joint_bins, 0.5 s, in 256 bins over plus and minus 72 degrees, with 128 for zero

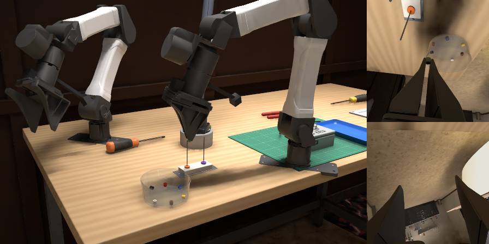R joints -8 -35 136 38 83 12, 306 -303 118, 65 4 -76, 22 95 23, 75. L joints 53 -5 111 50 90 3, 242 55 116, 23 -32 -92, 77 64 -3, 7. Camera 1015 285 402, -91 -29 -30, -31 95 0

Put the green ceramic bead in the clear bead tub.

128 128 128 128 128 128 255 113 155 116 112 126 123 16
